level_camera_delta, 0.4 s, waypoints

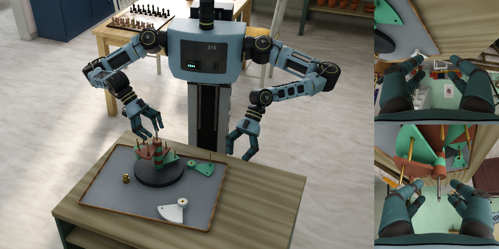R -135 888 1170, 57 71 -42, 60 0 80, 48, tips 19 -32 131, 19 33 131, -19 32 131, -19 -32 131. L 175 934 1090, -39 72 -58, 83 0 -56, 48, tips 19 32 131, 19 -32 131, -19 -32 131, -19 32 131. Base. Camera 1889, -1 59 81, 100 1 0

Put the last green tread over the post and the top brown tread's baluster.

R393488468499553500499t500500500i500500500m500500500r500500500 L368525600508524493501i500500500m500500500r500500500 B500500500
